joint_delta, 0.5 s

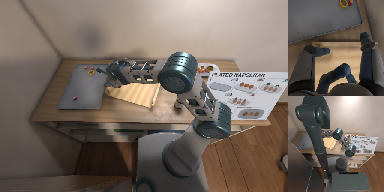R joints 44 -110 38 83 21 33 112, 501 346 94, 43 23 -87, 48 -88 0, 59, tips 0 -39 157, 100 0 155, 0 39 158, 24 0 99. Torso joints 521. Base. Head 0 58. Camera 9 163 699, 54 0 -84, 0 -100 0

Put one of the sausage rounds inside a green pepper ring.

R332589581353493555456499t500500500i500500500m500501500r500500500 B500500500
